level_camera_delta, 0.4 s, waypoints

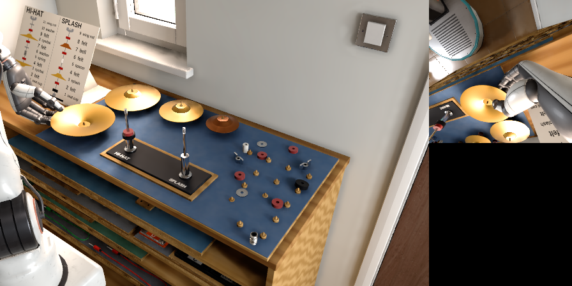R -497 681 1120, 91 39 -11, -39 92 5, 25, tips 21 44 176, 30 89 178, 6 90 178, -18 90 172, -39 93 155. Base. Camera 752, 1 58 82, 100 -2 0

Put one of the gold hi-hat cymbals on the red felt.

R500497500499500494501t500500500i500500500m500500500r500500500l500500500 B500500500
